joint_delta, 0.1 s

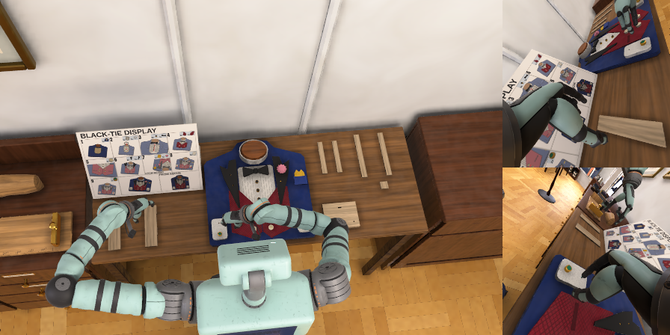R joints 46 27 -49 122 78 -91 37, 340 40 942, -2 4 -100, 30 95 4, 15, tips 13 20 105, 13 59 106, 6 37 62. L joints 39 105 -48 122 121 -41 -12, 397 339 1002, 0 0 -100, -71 71 0, 44, tips 13 -1 104, 13 -78 105, 5 -36 62. Torso joints 280. Base. Camera -231 86 2761, 40 -7 -91, -11 -99 3

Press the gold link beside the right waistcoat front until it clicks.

R476584543545543507487499t500500500i500500500m500500500 L500499500498500499499501t500500500i500500500m500500500 B500500500
